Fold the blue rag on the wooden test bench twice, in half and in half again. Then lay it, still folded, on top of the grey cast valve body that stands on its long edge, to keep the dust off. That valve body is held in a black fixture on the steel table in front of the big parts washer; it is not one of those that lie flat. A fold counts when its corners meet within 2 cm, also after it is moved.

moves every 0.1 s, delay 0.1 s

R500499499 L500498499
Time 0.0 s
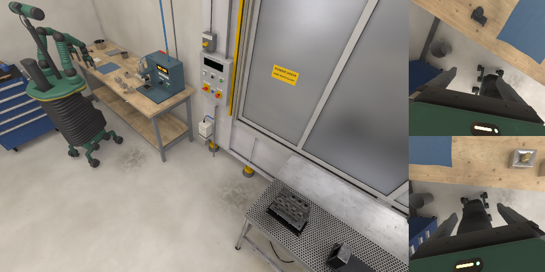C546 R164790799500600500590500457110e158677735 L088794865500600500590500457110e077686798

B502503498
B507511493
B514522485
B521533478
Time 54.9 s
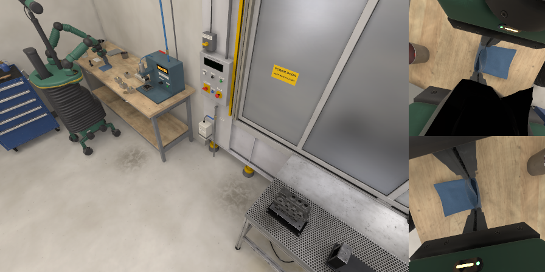C546 R170811889512597523559475576004e180716804 L150805903524596513441525423002e085693858

R479522473510500492500e486479496 L478527472511500492500
R482526475510500492500e485488505 L483531477511500492500
R485527480510500492500e491500511 L488531484510500492500
R489526485509500493500e499513514 L493528490510500492500
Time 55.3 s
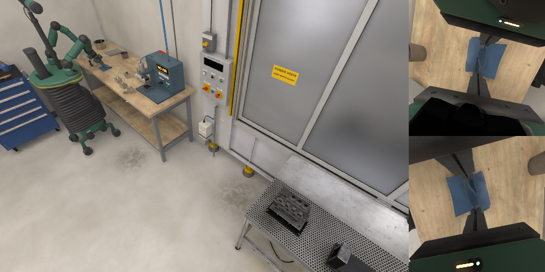C546 R162821877523590538555456571004e175706801 L142817891535590528445544429002e086688848

R492521491508500494500 L496521495508500493500
R495515495506500496500 L498515498506500495500
R497508498504500497500 L498509499504500497500
hold
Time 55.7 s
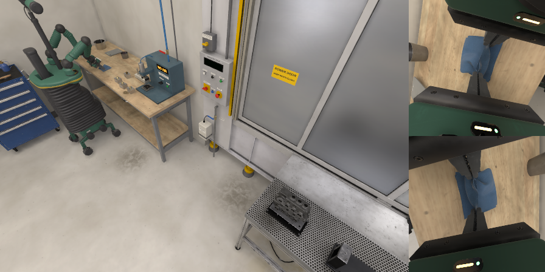C546 R159829874529583547551445566004e175712806 L141826889542583537449555434002e097694844

L499499499
hold
hold
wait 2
R499499500
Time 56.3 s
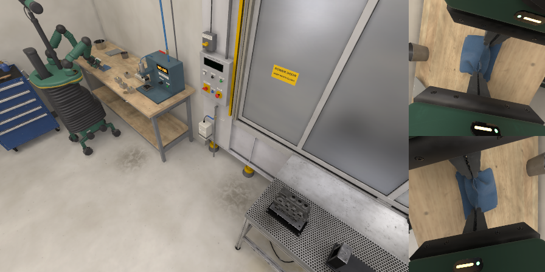C546 R159830874530583547551444565004e175714807 L140826889543582538449556435002e098695844

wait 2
R500498500
R500498500500500500512 L500498499500500500514
R499498499 L499498499
hold
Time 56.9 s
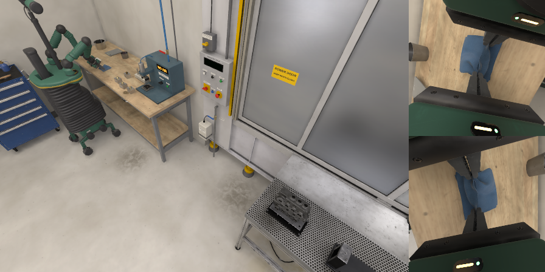C546 R159830874530583547551444566009e175714807 L140826889543582537449556435010e098695844

R498499498 L498499498
R498499498 L498499497
R496499495 L496499495
R493499492501500499500 L494499492501500499500
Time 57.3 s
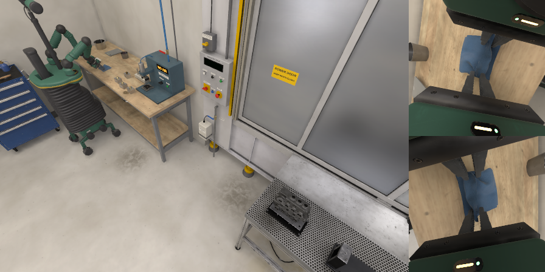C546 R159830874530583547551444566016e175714807 L140826889543582537449556435016e098695844

R490499489 L491498489
R488499486 L489498487501500499500e499498497
R487497484 L488495486500500500500e494494498
R487494484498500502500 L487493485498500502500e489490496
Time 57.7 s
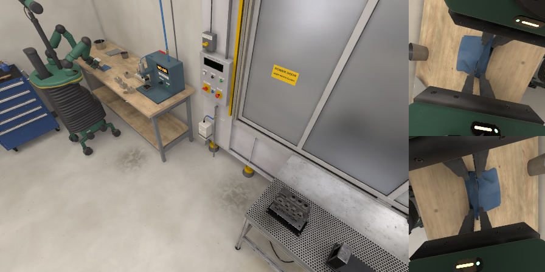C546 R155830869531582548550443565016e175714808 L137826885543581538450557435016e098694842

R488488485494500505500 L488488486494500505500
R490482487490500508500 L490483487490500508500
R496477493486500510500 L496480493486500511500
R503475503483500513500e498480478 L502481502483500514500
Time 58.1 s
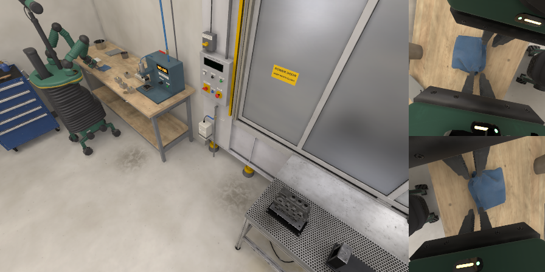C546 R151826863526587541554452569016e173706803 L133822879538587532446549431016e090688840

R509479514482500515500e515503487 L509485514482500515500
R515487522482500516500e528527499 L517492523482500515500
R518497523484500515500 L522500524483500514500
R519504520486500513500 L521505522485500511500
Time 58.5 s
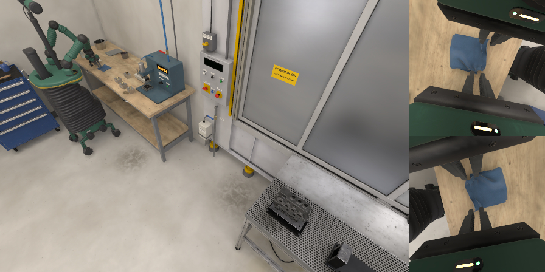C546 R154818868508598517560481578016e177706798 L136816883519598508440519422016e081688853

R514507514491500508500 L515506516491500507500
R507506508 L507504509
R502503502 L502501503500500500500
R499500499
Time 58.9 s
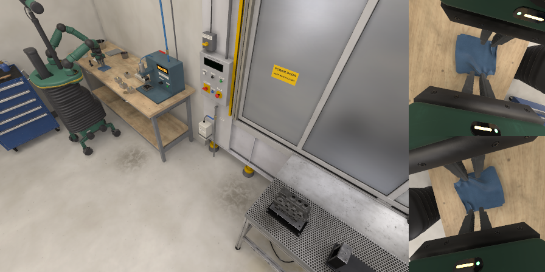C546 R160821875495600503561501579016e182719804 L143819891508599494439500421016e087699864

hold
R500499500500500500500
hold
R500498500500500500484 L499499499500500500523
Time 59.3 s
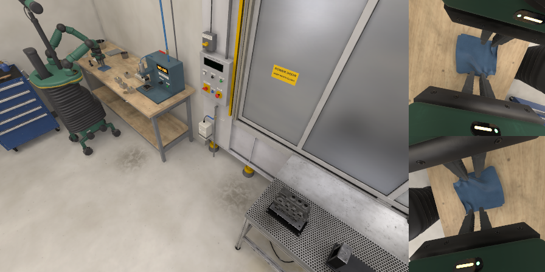C546 R160821875496600503561500579016e182719804 L143819891508599494439500421016e087699864

R500502501500500499500 L498500498
R501508504498500497500 L496503496499500499500
R503515506 L495506496499500498500
R503519506 L495508496
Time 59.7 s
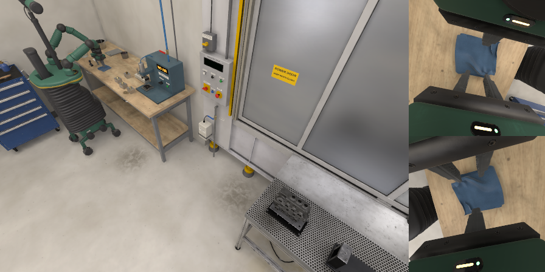C546 R161823876497600502561500579000e181721806 L142820891509599493439500421039e087699865

R502518504 L496509495
R500515500 L497510495e507505501
R497509495 L497512496
R492505490e502501498 L499512498500500500500
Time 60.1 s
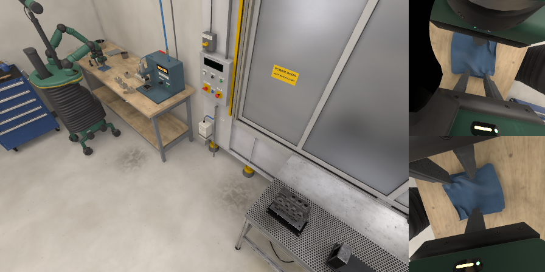C546 R162831878498600501561501579000e181726810 L141825889510599493439500421039e088700866

R489501486e502497496 L499512499
R488500485e501495496 L500512499
R489499486e500494497 L500510499
R490500488e500496498 L499509499
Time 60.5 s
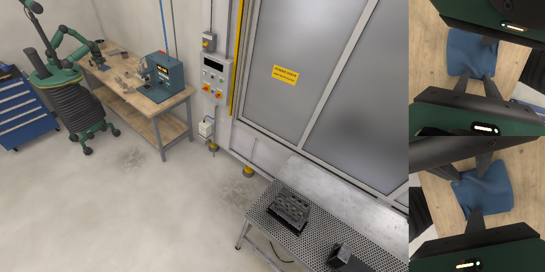C546 R158833873498600501561500579000e181724808 L141830889510599492439500421039e090703867

R493502491e500500500 L499507500
R496504495 L499505500
R499503498 L500502499
R499501499
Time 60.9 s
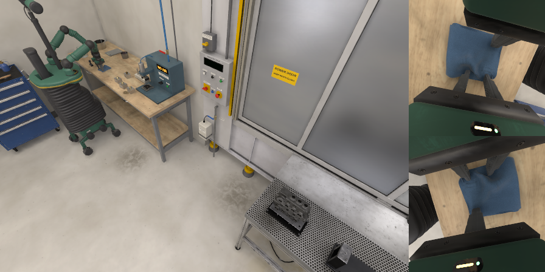C546 R155834869498600501561500579000e181723808 L141834889510599493439500421039e091705868

R499497499 L499496499
R499491499 L499489500
R502482502 L499480501
R506473505 L499471502
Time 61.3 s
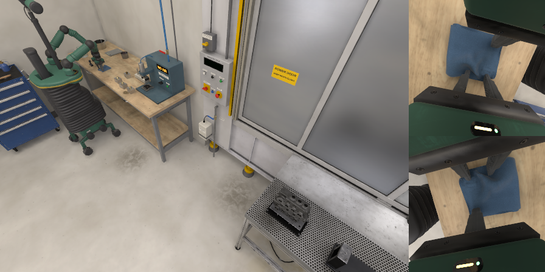C546 R155833869498600501561500579000e181722807 L141832889510599493439500421039e090704868

R509472508 L500471502
R510477510 L501477503
R508486508 L501486503
hold
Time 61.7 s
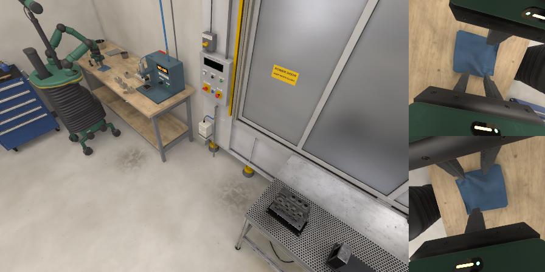C546 R159823873498600501561500579000e181718805 L141822890510599493439500421039e087699865

hold
hold
L499498499
R500498499
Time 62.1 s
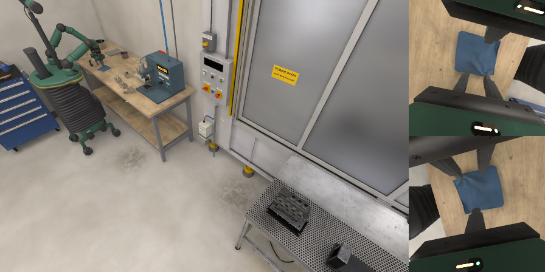C546 R160821874498600501561500579000e181718805 L141821891510599493439500421039e086699865

R500498500500500500538 L498497501500502500500
R502498503 L492492506501507500500
R504499506499500500500 L483484512501514500500
R506499510 L474476518502523500500
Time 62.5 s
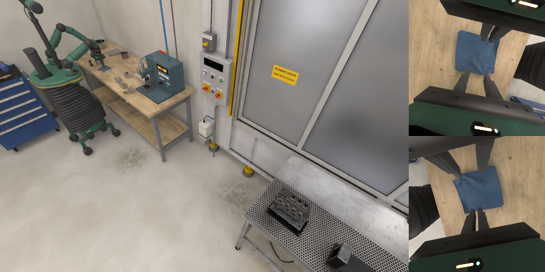C546 R160821875498600501561500579016e181719806 L140819892509599493435500424039e085698865

R507498513499500500500e500514509 L468471522502529500500
R507498515499500500500 L465468523503531501500
R506499515499500500500 L465466522503531501500
R504499515499500501500 L466465520503531501500
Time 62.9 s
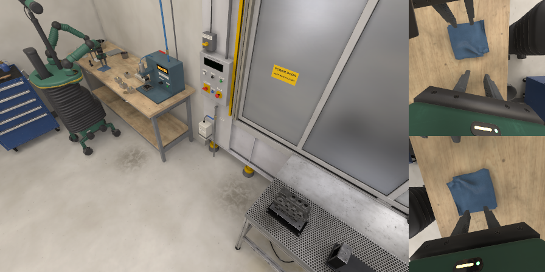C546 R163821880498600499561502579038e180723809 L127808901506600493411502454039e074693866

R503499516 L466464519502532500500
R502500516499500500500 L467463518502532500500
R501501516499500500500 L467462518503531501500
R499501516499500500500 L467462516503531501500
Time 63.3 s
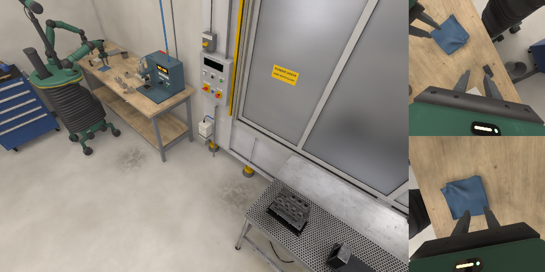C546 R165822887496600497561505579038e177729815 L113793909504600495400503499039e063688862

R498502515 L469463514502530501500
R498502512500500500500 L475469510502525501500
R498502508500500500500 L481476507501520501500
R499502506500500500500 L484479505501517501500e477502507
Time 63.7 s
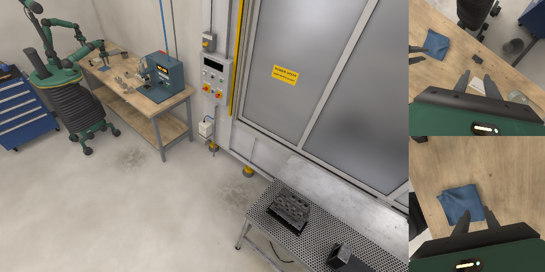C546 R164823894496600495561506579038e172734821 L100779915501600498408502540039e056684857

R499503506500500500500 L486481504501515500500e464508516
R499504504 L486482505501512500500e462512518
R498503501500500500500 L490486503501509500500e473511515
L496492501
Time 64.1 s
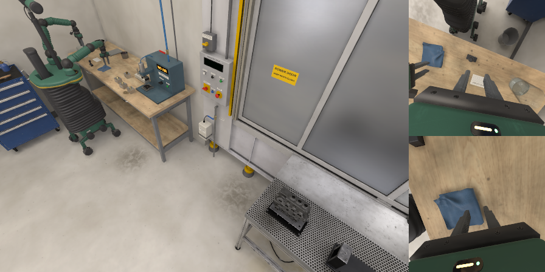C546 R163825897496600495561507579038e169738824 L094771918500600499420500559039e044685860

hold
hold
hold
hold
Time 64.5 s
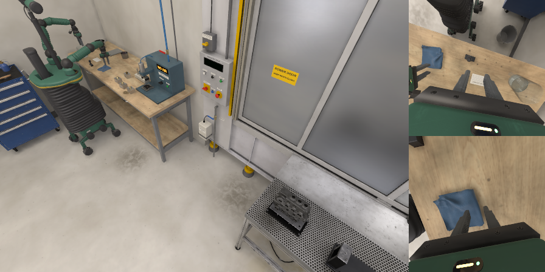C546 R163825897496600495561507579038e169738824 L093769918500600500422500562039e040687861

hold
L499499497
R500498498
hold
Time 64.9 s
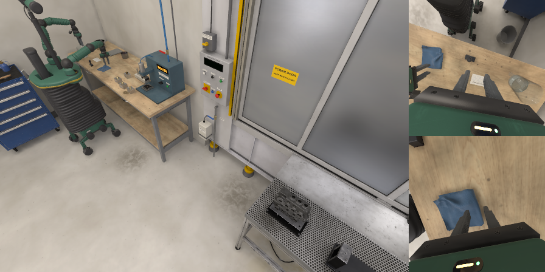C546 R163825897496600495561507579038e169738824 L092770918500600500422500562039e040687861

hold
hold
R500502498
R499506499
R499510499
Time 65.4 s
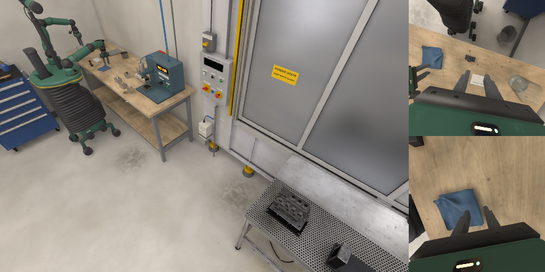C546 R163826897496600495561507579038e169738824 L092770918500600500422500562039e040686861

R500513499
R500515499499500501500
R500514498
R500510498500500500500
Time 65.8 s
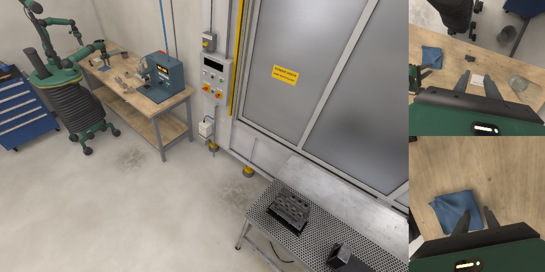C546 R163831897495600494561508579038e168742825 L092770918500600500422500562039e040686861

R500505498
R500501498
hold
hold
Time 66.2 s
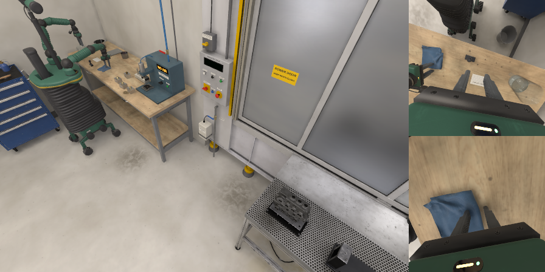C546 R163834897495600494561508579039e168743826 L092770918500600500422500562039e040686861

R498500496500500500462
R496500494
R495500493
R497500495
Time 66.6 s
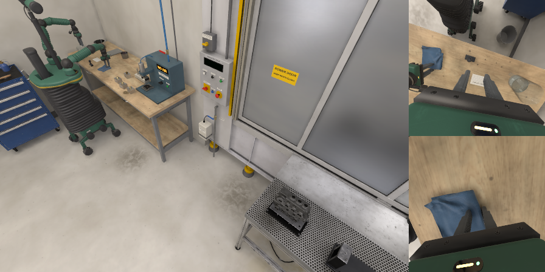C546 R162834896496600494561507579022e169742825 L092770918500600500422500562039e040686861

R497501495
R498502495
R498502494
R498501494
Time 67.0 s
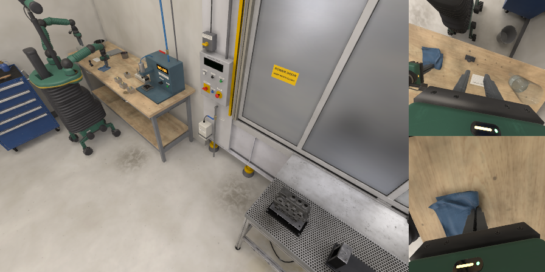C546 R161834895495600494561507579004e170741824 L092770918500600500422500562039e040686861

R498501495
hold
R499501497
R499500497e502506500
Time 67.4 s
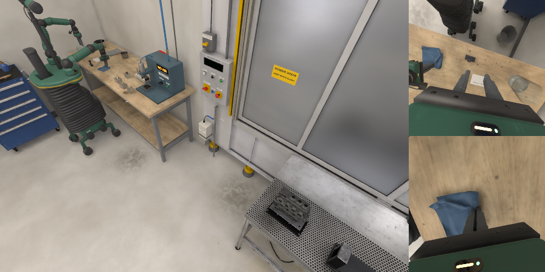C546 R160834894495600494561507579004e170740824 L092770918500600500422500562039e040687861

R498495496e502501499
R498489496e501496499
R497482496
R497479494 L500498498
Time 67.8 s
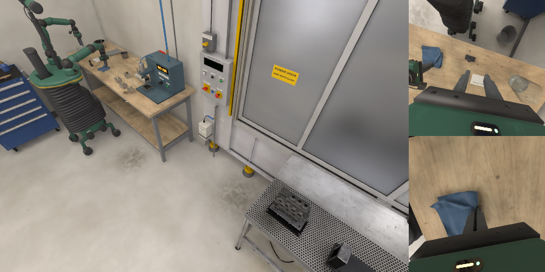C546 R160832893495600494561507579004e171739823 L093770918500600500422500562039e040687861

R497480494
R497484494
R498490496
hold
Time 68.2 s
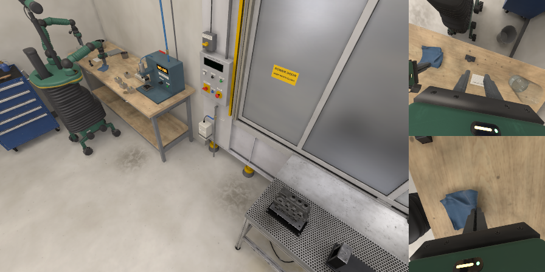C546 R159825891496600494561507579004e172734821 L093770918500600500422500562039e040687861

hold
hold
hold
R496485493
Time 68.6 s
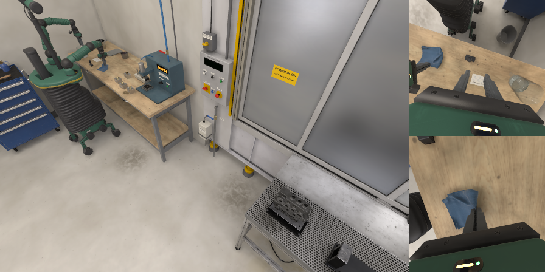C546 R158824891495600494561508579004e172733821 L093770918500600500422500562039e040687861

R492470488
R491453482
R492442477e504466479
R500437472e506465473
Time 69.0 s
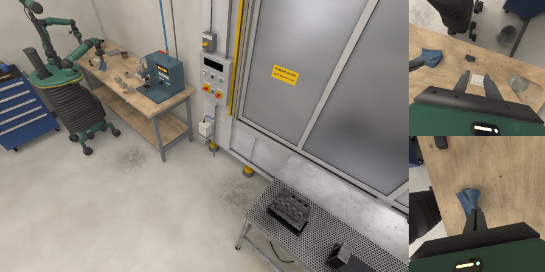C546 R156810886496600495561507579004e173724816 L093770918500600500422500562039e040687861

R509439469e505465468
R520444465500500500500e506467463
R528450461501500499500e507470458
R534457458e508475455
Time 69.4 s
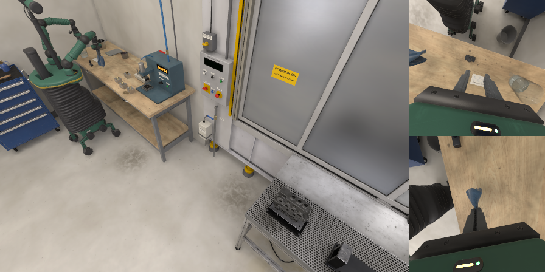C546 R161786874497600496561505579004e176708802 L093770918500600500422500562039e040687861

R539463455501501499500e506478454
R542470453e505482453
R544475452501500499500e503486454
R545479453501500499500e502491456
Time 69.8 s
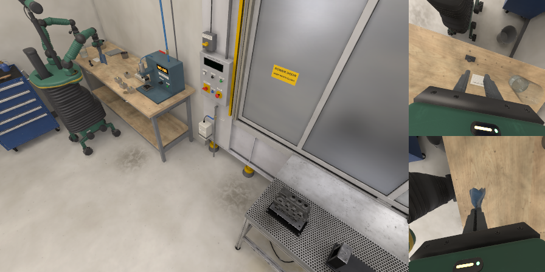C546 R178772856498600499562502578004e179698781 L093770918500600500422500562039e040687861

R543483455e501494461
R534489465500500499500e501497472
R522493477e501499483
R510496489500500499500e501501492
